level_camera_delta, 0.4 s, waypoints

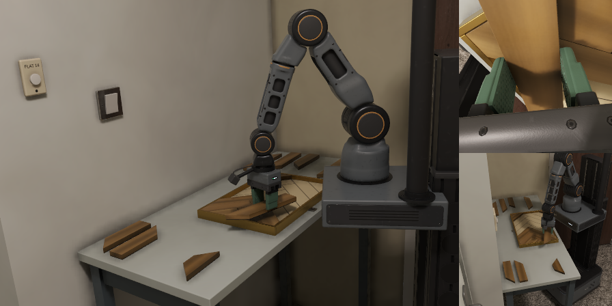R 70 530 1330, 0 100 0, -61 0 79, 48. Base. Camera 602, -2 27 96, 100 7 0

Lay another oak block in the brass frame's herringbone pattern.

R518500540500447500490 B500500500
